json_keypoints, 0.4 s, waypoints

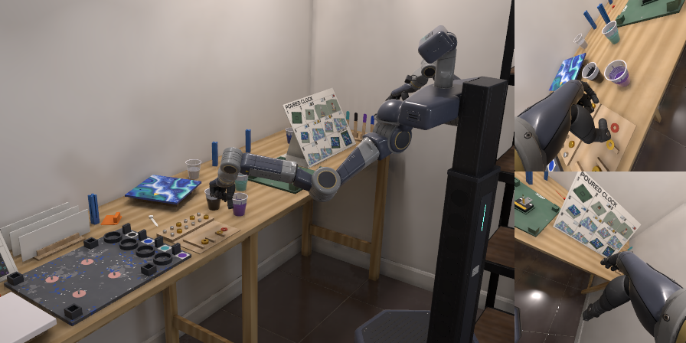R 372 -277 262, 0 0 -100, 100 0 0, 96, tips 15 -12 123, 21 106 124, 4 106 125, -13 107 122, -28 104 102. L 457 614 85, 1 0 -100, -91 42 -1, 21, tips 16 -22 106, 17 -72 107, 6 -43 74, -10 -41 66, -21 -39 59. Base. Camera -948 1821 934, 67 -65 -36, -69 -72 0
{"right": {"points": [371.9, -276.8, 382.2, 313.7, -276.8, 262.2, 429.7, -276.9, 262.1], "thumb": [15.0, -12.1, 123.1], "index": [21.1, 105.7, 124.2], "middle": [4.0, 106.3, 125.3], "ring": [-12.5, 106.7, 121.6], "little": [-28.1, 104.4, 102.2]}, "left": {"points": [456.1, 614.4, 204.9, 438.4, 622.7, 84.8, 475.2, 605.8, 85.0], "thumb": [16.4, -22.1, 106.3], "index": [16.7, -71.9, 107.4], "middle": [6.1, -43.3, 74.1], "ring": [-10.0, -40.6, 65.5], "little": [-21.1, -39.5, 59.3]}, "base": [0.0, 0.0, 0.000]}

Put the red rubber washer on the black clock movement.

{"right": {"points": [371.9, -276.7, 382.0, 313.8, -276.7, 262.1, 429.8, -276.8, 262.0], "thumb": [14.9, -12.0, 123.1]}, "left": {"points": [446.5, 641.0, 161.8, 427.4, 648.0, 41.8, 465.8, 634.2, 41.8], "thumb": [16.4, -22.0, 106.3], "index": [16.6, -72.4, 107.8], "middle": [6.2, -43.2, 74.1], "ring": [-10.0, -40.6, 65.1], "little": [-20.8, -39.5, 59.5]}}
